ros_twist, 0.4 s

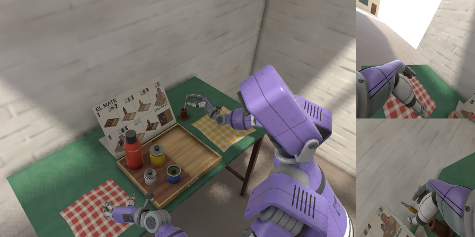R 606 -505 134, 95 30 7, 30 -95 1, 40, tips 15 19 125, 24 74 126, 6 74 125, -10 40 66. L 608 223 172, 61 -62 -50, -71 -71 1, 95, tips 15 8 124, 21 -102 126, 4 -102 126, -12 -102 122. Base. Camera 166 655 1154, 29 -67 -68, -91 -40 0

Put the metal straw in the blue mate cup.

right_twist: {linear: {x: 0.027, y: 0.009, z: 0.002}, angular: {x: 0.00, y: 0.00, z: 0.00}}
right_gripper: {position: 0.040}
right_thumb: {thumb_x: 0.000, thumb_y: 0.000, thumb_z: 0.000}
right_index: {index_x: 0.000, index_y: 0.000, index_z: 0.000}
right_middle: {middle_x: 0.000, middle_y: 0.000, middle_z: 0.000}
right_ring: {ring_x: 0.000, ring_y: 0.000, ring_z: 0.000}
left_twist: {linear: {x: 0.000, y: 0.000, z: 0.000}, angular: {x: 0.00, y: 0.00, z: 0.00}}
left_gripper: {position: 0.095}
left_thumb: {thumb_x: 0.000, thumb_y: 0.000, thumb_z: 0.000}
left_index: {index_x: 0.000, index_y: 0.000, index_z: 0.000}
left_middle: {middle_x: 0.000, middle_y: 0.000, middle_z: 0.000}
left_ring: {ring_x: 0.000, ring_y: 0.000, ring_z: 0.000}
cmd_vel: {linear: {x: 0.000, y: 0.000}, angular: {z: 0.000}}
